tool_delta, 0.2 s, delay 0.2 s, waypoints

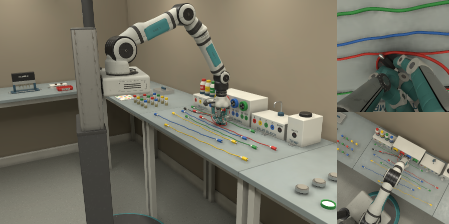R 278 560 1755, 0 100 0, 51 0 86, 21, tips 0 30 92, 13 -4 149, -3 -10 128, 7 -12 110, -13 -4 149. Base. Camera 578, -1 27 96, 100 3 0

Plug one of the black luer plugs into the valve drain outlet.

R499500488500500491506t500498508i494499499m493496491r503497491l505501498 B500500500
